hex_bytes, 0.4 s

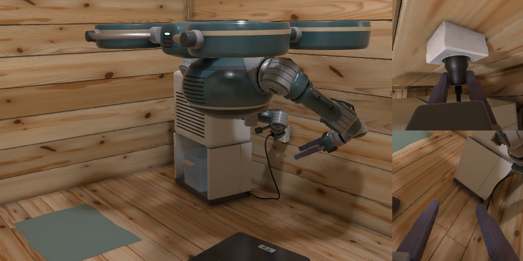R 379 476 1569, -71 51 48, 44 -20 87, 56. L 333 482 1861, 7 49 87, 36 80 -48, 26. Camera 782, 0 24 97, 100 1 0

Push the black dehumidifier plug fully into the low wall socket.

8008008008008008004CA869800840800800800FFF
